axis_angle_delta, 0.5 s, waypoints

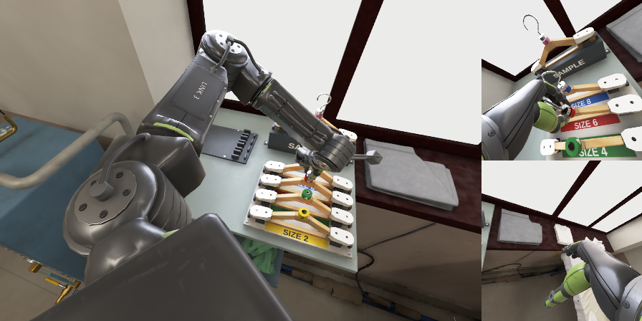R 578 -114 399, 0 0 -100, 100 0 0, 96, tips 15 -12 123, 21 106 124, 4 106 125, -13 107 122, -28 104 102. L 486 272 124, 0 0 -100, -64 -77 0, 14, tips 13 -31 124, 26 -62 126, 6 -60 124, -10 -40 61, -21 -39 55. Base. Head 54 48. Camera 71 64 639, 39 54 -74, 81 -59 0

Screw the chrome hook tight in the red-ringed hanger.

right position: 0.0 0.1 0.1; rotation: -0.91 -0.34 0.25 0.1
left position: 0.1 0.1 -0.1; rotation: 0.00 0.00 -1.00 58.9; gripper: 0.1; thumb: 0.6 -2.0 -0.7; index: -0.4 1.4 -0.5; middle: 0.0 0.7 -0.3; ring: 0.0 -0.1 -0.4; little: 0.0 -0.2 -0.4
base: 0.0 0.0 0.0
